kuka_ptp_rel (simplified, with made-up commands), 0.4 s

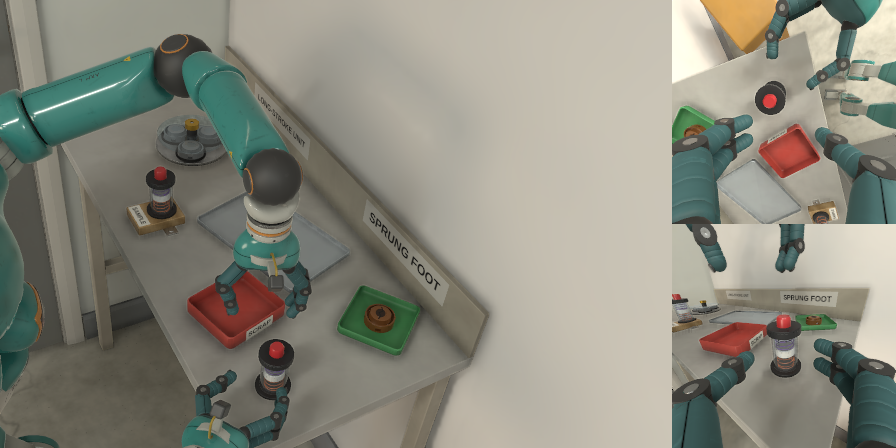R joints 49 74 -47 129 138 7 14, 478 -75 71, 54 83 -14, 84 -54 0, 65, tips 0 -42 145, 12 40 147, -12 41 147. L joints 135 43 -85 90 -69 88 -105, 492 0 172, 1 1 -100, -100 -1 -1, 68, tips 0 43 145, 12 -42 146, -12 -42 146. Torso joints 380. Base. Camera 380 -722 942, 21 74 -63, 98 -17 13

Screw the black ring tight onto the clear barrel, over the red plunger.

END
